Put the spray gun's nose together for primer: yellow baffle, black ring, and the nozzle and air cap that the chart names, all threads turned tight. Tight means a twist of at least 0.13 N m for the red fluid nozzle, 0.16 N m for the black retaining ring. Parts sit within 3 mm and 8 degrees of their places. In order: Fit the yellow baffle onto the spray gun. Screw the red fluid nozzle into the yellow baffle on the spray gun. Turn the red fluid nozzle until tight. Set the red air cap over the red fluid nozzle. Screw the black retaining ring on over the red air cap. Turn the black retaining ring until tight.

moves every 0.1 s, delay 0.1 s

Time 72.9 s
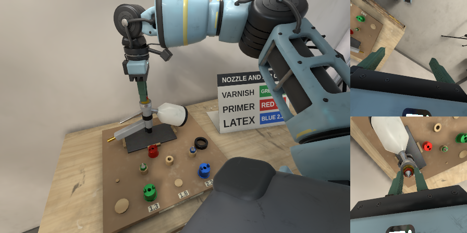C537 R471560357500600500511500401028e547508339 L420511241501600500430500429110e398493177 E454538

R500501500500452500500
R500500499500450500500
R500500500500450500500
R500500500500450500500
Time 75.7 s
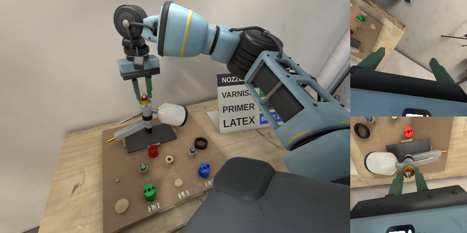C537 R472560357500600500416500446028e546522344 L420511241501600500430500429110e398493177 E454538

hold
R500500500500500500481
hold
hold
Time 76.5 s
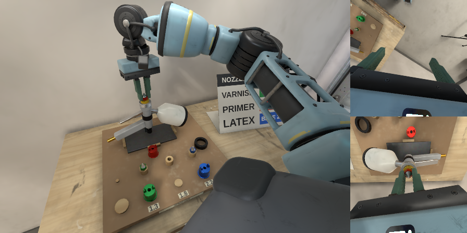C537 R472560357500600500412500452018e546522344 L420511241501600500430500429110e398493177 E454538

R500500500500549500500e500496499
R500500500500552500500
R499500500500552500500
R499500500501552500500e501494498
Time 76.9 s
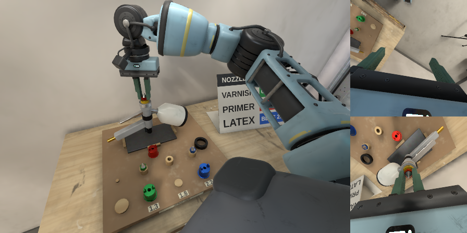C537 R472560357500600500404500527018e546521344 L420511241501600500430500429110e398493177 E454538

R500500500501553500500
R500500500501553500500
R499500500501552500500
R499501500501552500500e501494498
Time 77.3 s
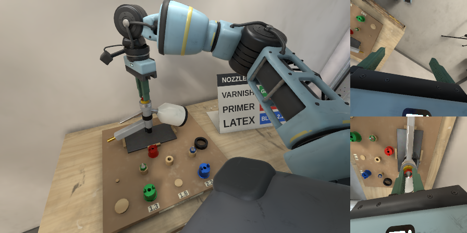C537 R472560357500600500453500588018e546519343 L420511241501600500430500429110e398493177 E454538

R499501500501552500500
R499501500501552500500
R499501500501552500500
R499501500501553500500e500494498
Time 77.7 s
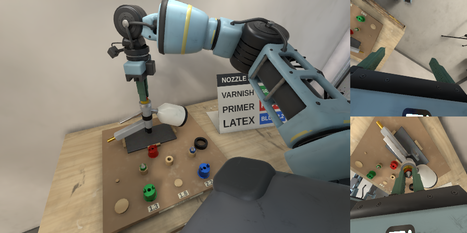C537 R471561357500600500541500591018e546517343 L420511241501600500430500429110e398493177 E454538

R499501500501553500500
R499501500501552500500
R499501500501552500500e501493497
R499501500501552500500
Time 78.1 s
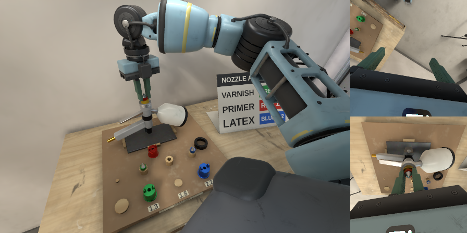C537 R471561357500600500590500543018e547514342 L420511241501600500430500429110e398493177 E454538

R499501500501553500500
R499501500500553500500
R499501500500552500500e500492497
R499501500500552500500
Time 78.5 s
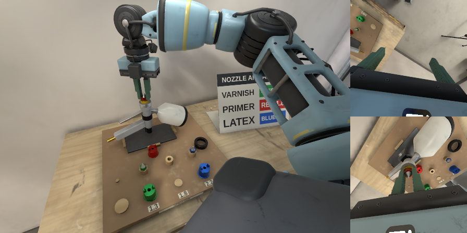C537 R471561357500600500594500465018e547512341 L420511241501600500430500429110e398493177 E454538

R500501500500552500500
R500501500501552500500
R499501500501552500500
R499501500500552500500e499492496
